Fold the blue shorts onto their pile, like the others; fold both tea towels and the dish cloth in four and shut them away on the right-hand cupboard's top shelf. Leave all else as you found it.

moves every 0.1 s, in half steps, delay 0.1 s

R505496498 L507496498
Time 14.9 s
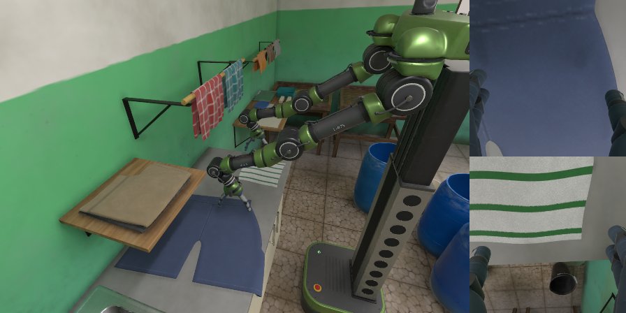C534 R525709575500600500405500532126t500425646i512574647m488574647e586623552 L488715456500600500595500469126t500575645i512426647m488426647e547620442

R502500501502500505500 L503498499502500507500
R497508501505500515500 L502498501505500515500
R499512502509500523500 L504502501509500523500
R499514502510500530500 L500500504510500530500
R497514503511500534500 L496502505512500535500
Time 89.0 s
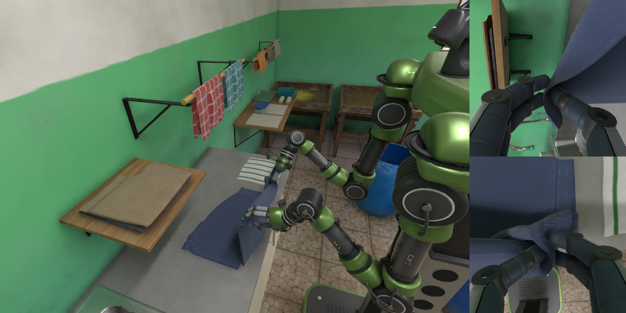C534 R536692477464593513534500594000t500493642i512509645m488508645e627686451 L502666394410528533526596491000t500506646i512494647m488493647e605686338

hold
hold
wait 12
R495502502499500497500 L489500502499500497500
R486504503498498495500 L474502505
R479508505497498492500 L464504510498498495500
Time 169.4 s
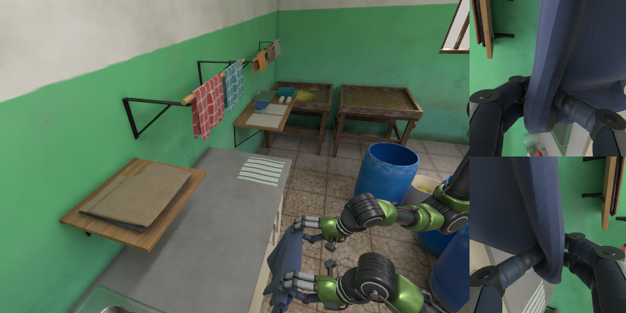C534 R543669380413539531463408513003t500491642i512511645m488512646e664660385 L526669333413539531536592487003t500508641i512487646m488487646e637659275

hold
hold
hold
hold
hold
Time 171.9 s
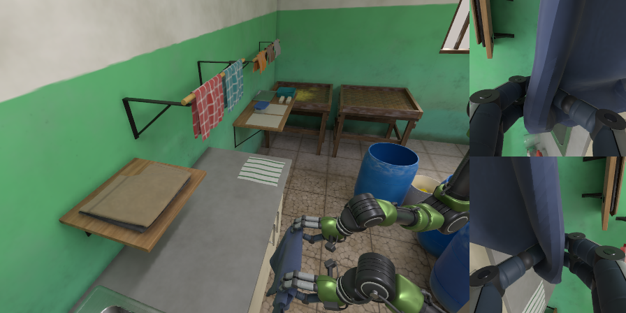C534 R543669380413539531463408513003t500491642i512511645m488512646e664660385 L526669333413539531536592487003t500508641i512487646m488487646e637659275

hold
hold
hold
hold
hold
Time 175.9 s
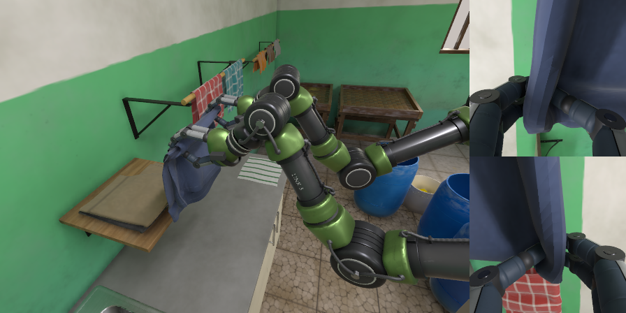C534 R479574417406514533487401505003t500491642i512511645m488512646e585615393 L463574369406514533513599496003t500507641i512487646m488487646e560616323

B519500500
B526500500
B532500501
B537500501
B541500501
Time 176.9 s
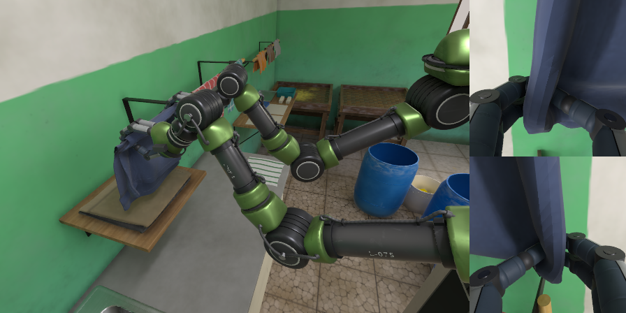C534 R443574428406514532487401504003t500491642i512511645m488512646e552615404 L427574381406514532513599496003t500507641i512487646m488487646e527616334

B541500501
B538500500
B533500500
B527500500
B520500501
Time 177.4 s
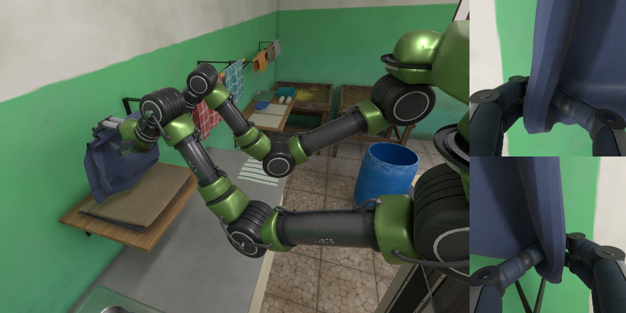C534 R423575435406514532487401505003t500491642i512511645m488512646e531615411 L407575388406514532513599496003t500507641i512487646m488487646e506616341

B513500500
B506500500
hold
hold
hold
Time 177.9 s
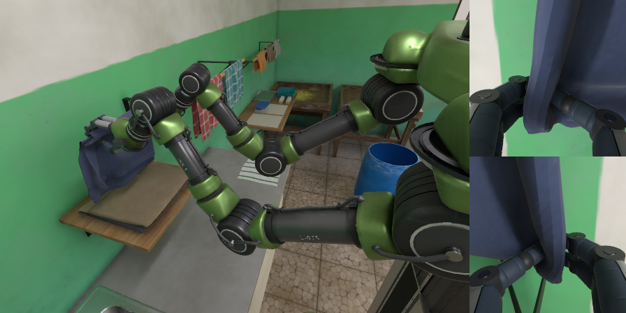C534 R420574436406514532487401504003t500491642i512511645m488512646e525615413 L403574389406514532513599496003t500507641i512487646m488487646e501616343

hold
hold
hold
hold
hold
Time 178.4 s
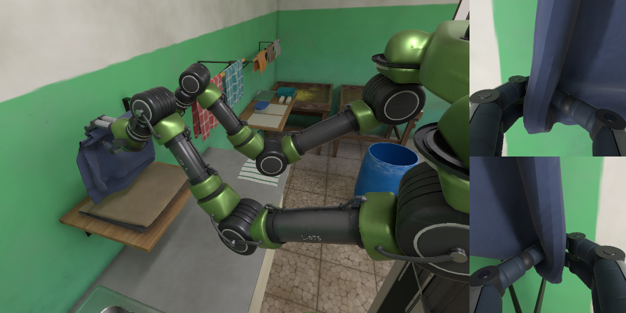C534 R419575437406514532487401505003t500491642i512511645m488512646e525615413 L403575389406514532513599496003t500507641i512487646m488487646e501616343

hold
hold
hold
hold
hold
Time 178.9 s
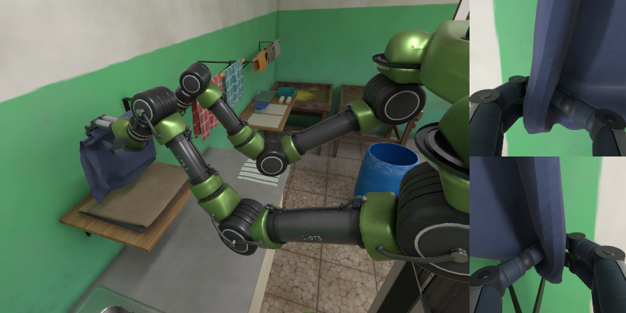C534 R420574436406514532487401504003t500491642i512511645m488512646e525615413 L403574389406514532513599496003t500507641i512487646m488487646e501616343

L503498499
hold
hold
hold
hold
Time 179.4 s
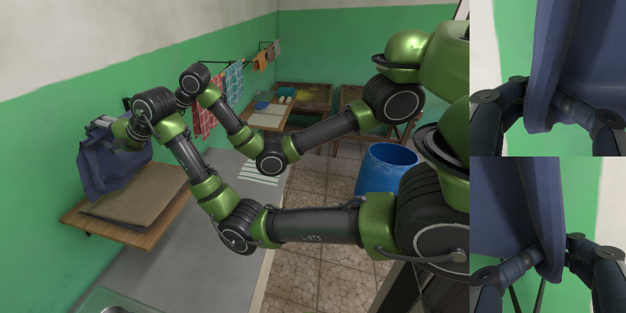C534 R419574436406514532487401504003t500491642i512511645m488512646e525615413 L403574389406514532513599496003t500507641i512487646m488487646e501616343

hold
hold
hold
hold
hold
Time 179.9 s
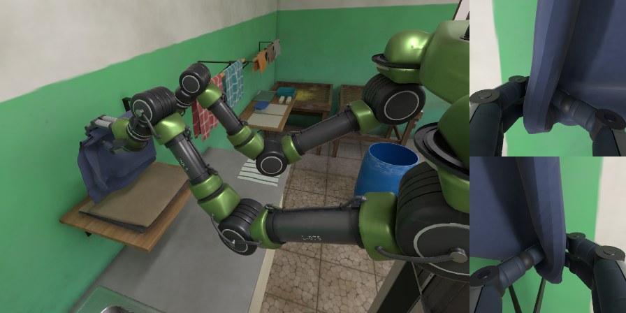C534 R419575436406514532487401504003t500491642i512511645m488512646e525615413 L403575389406514532513599496003t500507641i512487646m488487646e501616343

hold
hold
hold
hold
hold
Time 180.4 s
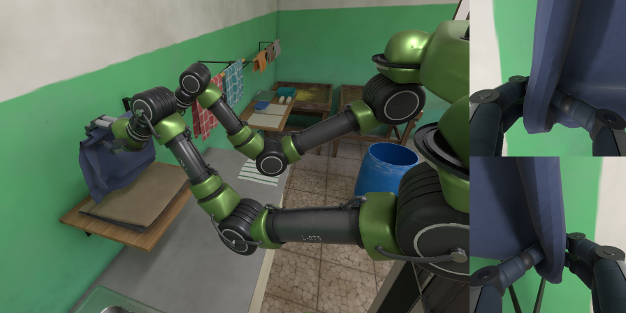C534 R419574436406514532487401504003t500491642i512511645m488512646e525615413 L403574389406514532513599496003t500507641i512487646m488487646e501616343

hold
hold
hold
hold
hold
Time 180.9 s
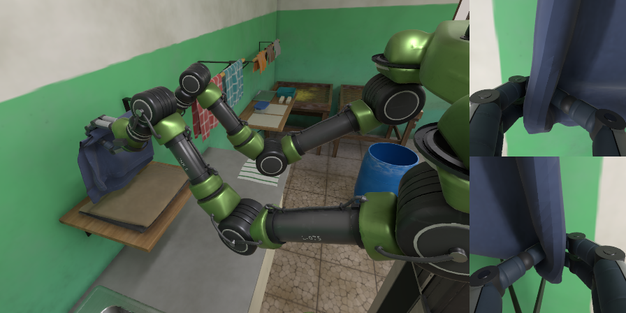C534 R419574436406514532487401504003t500491642i512511645m488512646e525615413 L403575389406514532513599496003t500507641i512487646m488487646e501616343

hold
hold
hold
hold
hold
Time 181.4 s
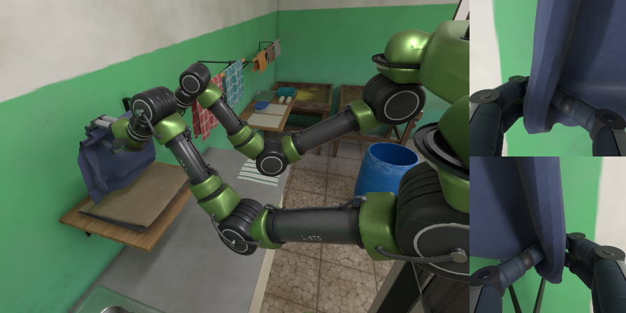C534 R419574436406514532487401504003t500491642i512511645m488512646e525615413 L403574389406514532513599496003t500507641i512487646m488487646e501616343

hold
hold
hold
hold
R480500507501500498500 L480500507501500498500
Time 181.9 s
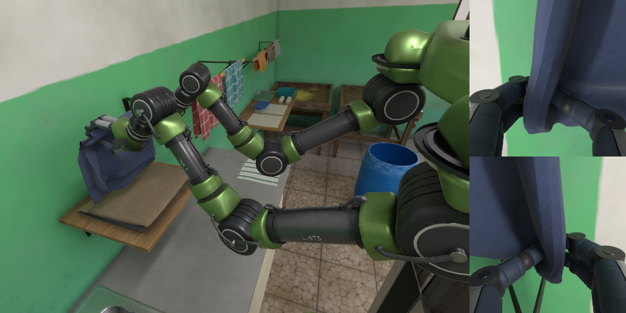C534 R419574436406514532487401504003t500491642i512511645m488512646e525615413 L403575389406514532513599496003t500507641i512487646m488487646e501616343

R455502517500500496500 L455502517500500496500
R437502525498500495500 L436504523498500493500
R432504528497500492500 L429504524498500493500
R432504528498500493500 L431504525498500495500
R432504526498500493500 L432502526498500495500
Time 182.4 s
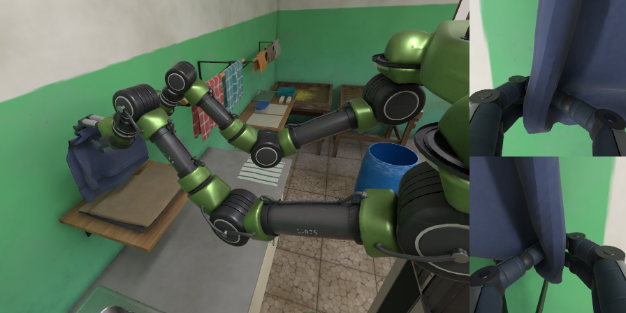C534 R408576441407518532483402506003t500491642i512511645m488512646e521608415 L392576393407518532517598495003t500507641i512487646m488487646e496609344

R435502525498500495500 L435502525498500495500
R438502523498500495500 L436502523497500492500
R447510521498500493500 L446510518497502492500
R457518518497500492500 L456516515497502492500
R465524514497500492500 L463524512498500493500
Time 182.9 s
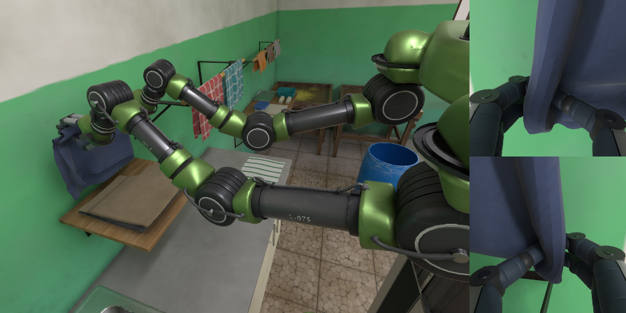C534 R393578446408523532478403507003t500491642i512511645m488512646e516592418 L377578398408523532522597492003t500507641i512487646m488487646e490593346

R470524512497500492500 L469524509498500493500
R487524506 L485524505498500493500
R504524501500500496500 L503524499
R517526496 L515524495
R519524494499500497500 L520526493499500497500
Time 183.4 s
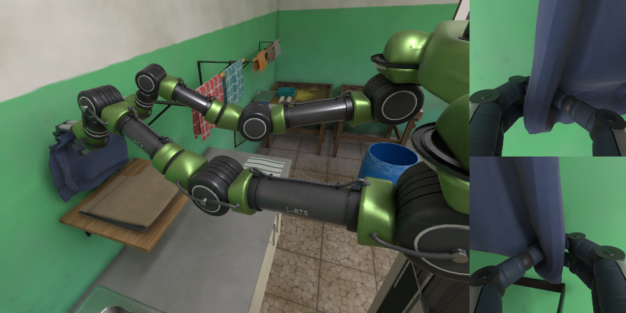C534 R388583448409528532474404509003t500491642i512511645m488512646e514584419 L372583400409528532527596491003t500507641i512487646m488487646e488586346

R523524491 L523522491
R524520492499500497500 L525520490
R529520492 L528518489501500498500
R530518490 L530518490
R531518491501500498500 L530518490499500497500
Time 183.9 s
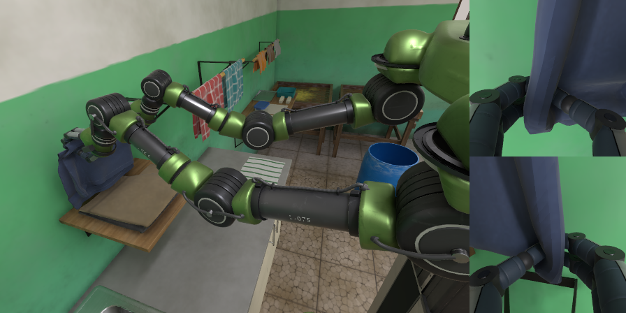C534 R392589446410530531472405510003t500491642i512511645m488512646e516592419 L376589399410530531528596490003t500507641i512487646m488487646e490594345

R530516490499500497500 L530518490
R529516492 L530518490499500497500
R529518492499500497500 L530518490
R529518492 L530518490
R530518490501500498500 L530518490499500497500
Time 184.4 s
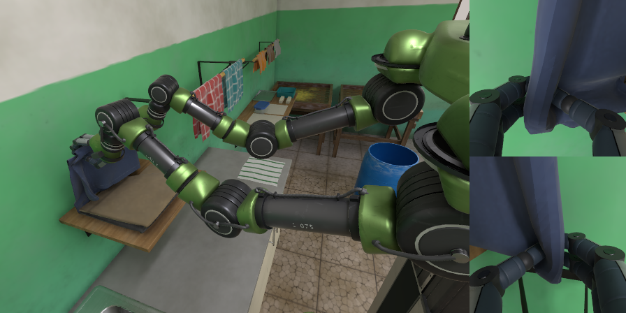C534 R398593444410532531470405511003t500491642i512511645m488512646e518600418 L382594397410532531530595490003t500508641i512487646m488487646e493601344

R531520491501500498500 L530520490
R532524489499500497500 L532522489499500497500
R534526489499500497500 L535526488499498497500
R535528488500500496500 L535526488
R535526488 L535528488499500497500t500483491
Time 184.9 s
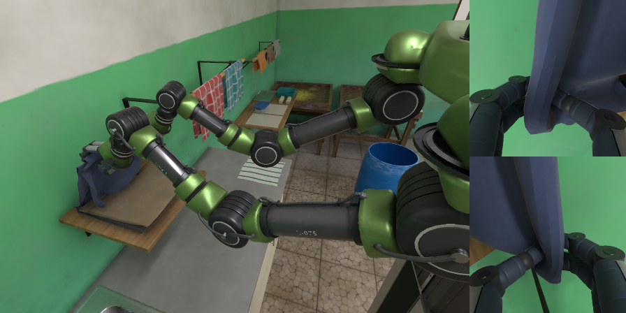C534 R404599442411533531469406511003t500491642i512511645m488512646e522608417 L388599395411534531532594489003t500508641i512487646m488487646e496609343

R535526488499500497500 L535528488500500496500
R534528489499500497500 L535526488
R534528489499500497500 L535526488499500497500
R534528489500500496500 L535528488499500497500
R535526488 L535526488499500497500
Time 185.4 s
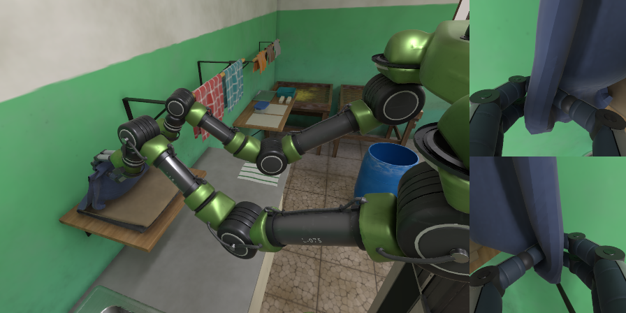C534 R411605440412536531466407512003t500491642i512511645m488512646e526616415 L395605392412536531534593488003t500508641i512487646m488487646e500617341

R537526488499500497500 L533526487500500496500
R537528488499500497500 L533526487
R534526489499500497500 L535528488499500497500
R534526489500500496500 L535528488499500497500
R534526489500500496500 L535526488
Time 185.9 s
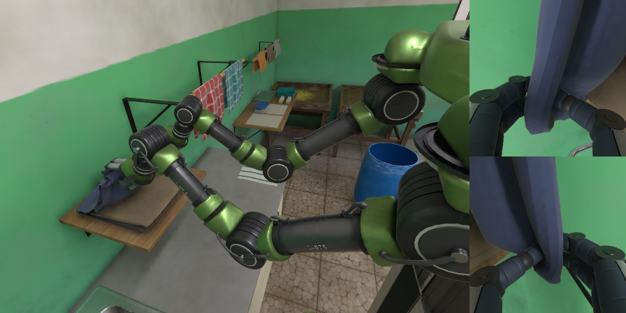C534 R418612437413538530464407513003t500491642i512511645m488512646e531623414 L402612390413538531536592488003t500508641i512487646m488487646e505624339

R534526489500500496500 L535526488500498496500
R534526489498500495500t500518491 L534524489500498496500
R534526489i500484493 L534526489498500495500
R534526489498500495500 L534526489498500495500
R534526489 L535526488498500495500
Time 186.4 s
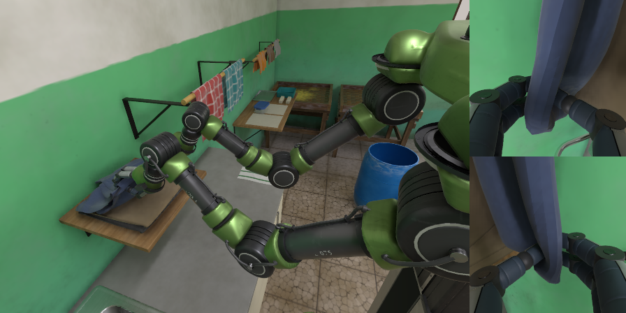C534 R425618435414541530461409514003t500491642i512511645m488511646e536629413 L409618388414541530539591487003t500508641i512487646m488487646e510630337

R535526488500500496500 L533526487
R535526488500500496500 L533526487500500496500
R535526488 L535526488500500496500
R534524489498500495500 L535524488498500495500
R531524491 L532522489
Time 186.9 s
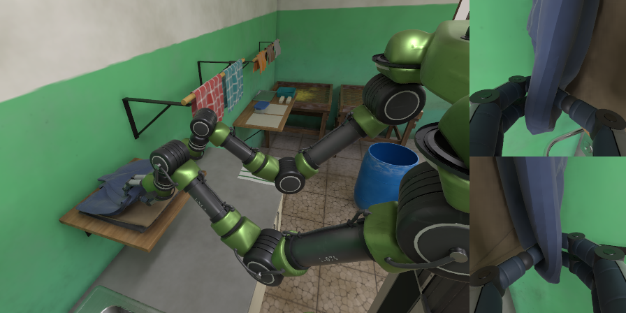C534 R432624433415544530458410514003t500491642i512510645m488511645e541634412 L416624385415544530542590486003t500508641i512487646m488487646e514635335

R530520490 L530520490497500497500
R530518490500500496500 L527518491500500496500
R529516492 L528518489500500496500
R529516492500500496500 L528516489500500496500
R527516491499500497500 L528516489
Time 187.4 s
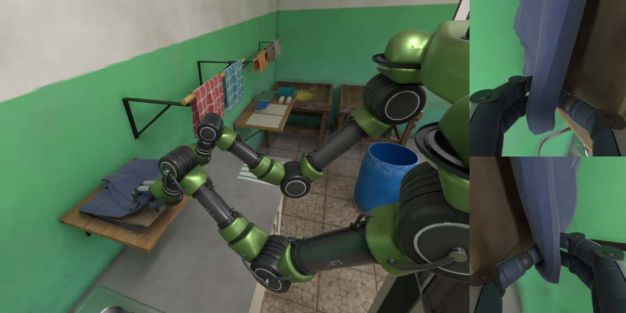C534 R438629431417547529456412515003t500491642i512510645m488511645e546638411 L422629383417547529545588485003t500508642i512487646m488487646e519639333

R520510493499500497500 L520510493499500497500
hold
hold
hold
hold
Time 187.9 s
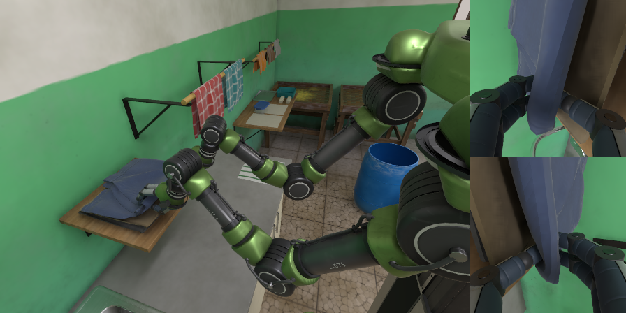C534 R441631430417548529454412516003t500491642i512510645m488511645e548640410 L424631382417548529546588484003t500508642i512487646m488488646e521641332

hold
hold
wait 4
R502500501501498503500 L503500499500500504500
R504500501502498507500t500514493i500488494m500487494 L503500497502500507500t500487494i500514494m500514494
R504502500t500497500i500503499m500502499 L505502498503500508500t500504500i500500498m500499498
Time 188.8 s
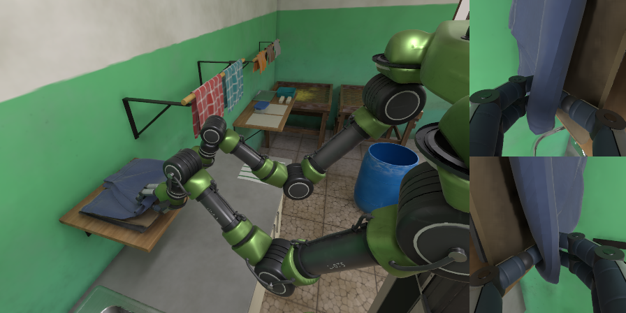C534 R440631430417548529455412515003t500491642i512510645m488511645e548640410 L424631382417547529545588484003t500508642i512487646m488487646e521641332

R504500500502500507500t500481503i500517501m500517501 L505502498502498507500t500521504i500485501m500485501
Rt500478503i500520501m500520501 L503500499t500524504i500482501m500482501
R504500500t500488503i500509502m500509502 L503500499t500513503i500492501m500492501
R512500496t500490501i500508501m500507501 L512502496500500500500t500514501i500492500m500493500
R520504493t500490501m500504500 L520506493t500512501i500497500
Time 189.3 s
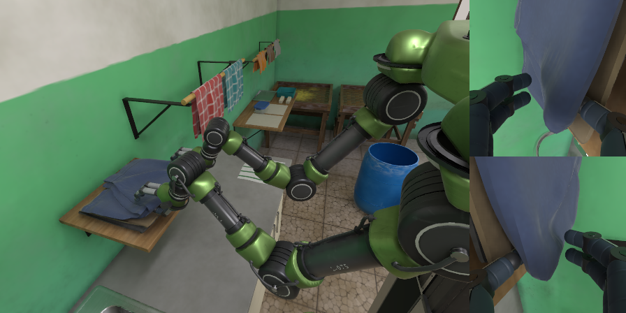C534 R441631430415544529458410514034t500475645i512527646m488527646e550642410 L424631382415544529541590486033t500523645i512474647m488474647e523642331

R528502489501500503500t500487501i500505500m500505500 L530504490501502503500t500516501i500494500m500494500
R530502488i500502500m500502500 L532506489t500514501i500497500m500497500
R532504489t500487501i500502500m500502500 L534506489t500515501i500497500m500497500
R532504489t500487501i500502500m500502500 L534508489500500500500t500516501i500498500m500498500
R532506489500500500500t500488501 L534508489t500516501
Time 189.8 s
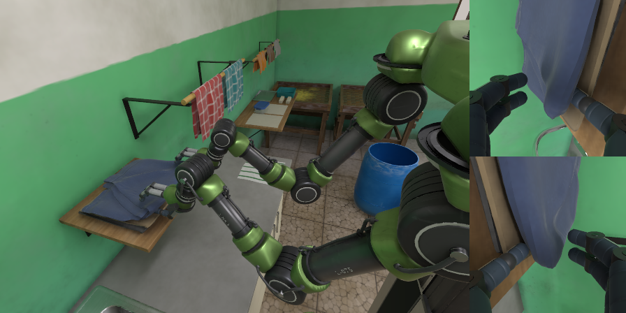C534 R446631428414542529460409514043t500470645i512530647m488530647e554645409 L429630380414542530540591486043t500529645i512469647m488470647e526645329

R532506489t500488501i500502500 L531508491500500500500t500516501
R530506488500500500500 L530508490i500499500m500499500
R530506488501500503500t500488500m500501500 L529502492501500503500t500502500i500501500m500501500
R532504489t500491500 L531500491t500486499i500506499m500506499
R534498489t500501500 L534498489501500503500t500493500i500498500m500498500
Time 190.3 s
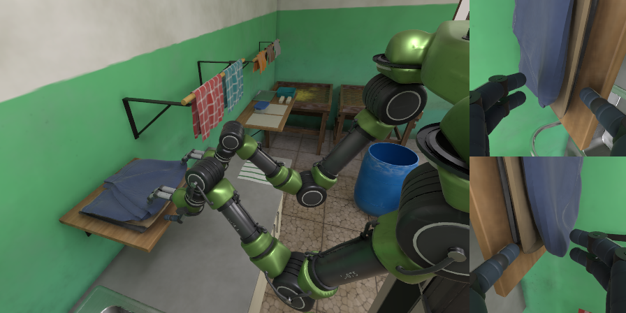C534 R453632426414542529461409514058t500458646i512532647m488532647e559648408 L436632378414542530539591486059t500544646i512468647m488468647e531648327

R537494488500500504500t500513499i500494499m500494499 L537494488502500505500t500498500i500500499m500499500
R537490486503500508500t500505500i500501500m500501500 L539492487503500510500t500498500i500501500m500501500
R537490486505500510500t500505500i500502500m500502500 L539488487502500511500i500501500m500501500
R537488486505500510500 L537488486502500511500t500497500i500498501m500499500
R537488486502500511500i500503500m500503500 L537488486505500510500i500496500m500496500
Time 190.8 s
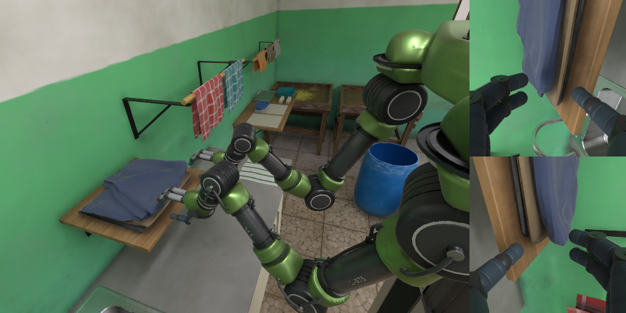C534 R460630423412537530465407512051t500464645i512532647m488532647e566651407 L444630375412536530534593488048t500535645i512470646m488470646e538652324

R537488488503500510500 L535488488505500510500t500501500i500496500
R526490493502500507500 L527492491i500497500
Rt500499500
R505498498
hold
